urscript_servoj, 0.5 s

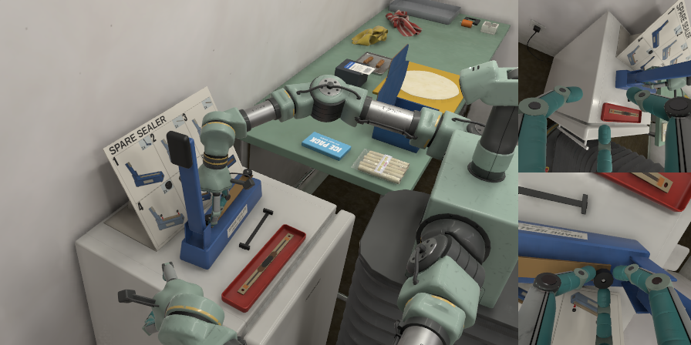R joints 99 -2 -113 54 -85 82 133, 595 66 105, -1 18 -98, 29 94 17, 27, tips 0 -22 147, 18 10 147, -19 10 147. L joints 33 91 -27 106 -77 62 -51, 472 408 222, 53 -54 -65, 50 -42 76, 63, tips 0 40 146, 34 -20 147, -34 -20 147. Torso joints 370. Base. Camera 102 903 968, 32 -74 -59, -90 -44 6
servoj([1.7304, -0.0354, -1.9659, 0.9405, -1.4870, 1.4395, 2.3175]) # right
rq_move(207) # right
set_thumb([0.000, -0.022, 0.147]) # right
set_index([0.018, 0.010, 0.147]) # right
set_middle([-0.019, 0.010, 0.147]) # right
servoj([0.5778, 1.5852, -0.4790, 1.8586, -1.3372, 1.0794, -0.8884]) # left
rq_move(141) # left
set_thumb([0.000, 0.040, 0.146]) # left
set_index([0.034, -0.020, 0.147]) # left
set_middle([-0.034, -0.020, 0.147]) # left
set_torso([0.370])
set_base([0.000, 0.000, 0.0000])

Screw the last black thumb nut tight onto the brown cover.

servoj([1.7179, -0.0033, -1.9248, 0.9722, -1.5068, 1.4198, 1.2521]) # right
rq_move(195) # right
set_thumb([0.000, -0.024, 0.147]) # right
set_index([0.022, 0.012, 0.147]) # right
set_middle([-0.022, 0.012, 0.146]) # right
servoj([0.5780, 1.5849, -0.4788, 1.8595, -1.3395, 1.0789, -0.8869]) # left
set_base([0.000, 0.000, -0.0003])
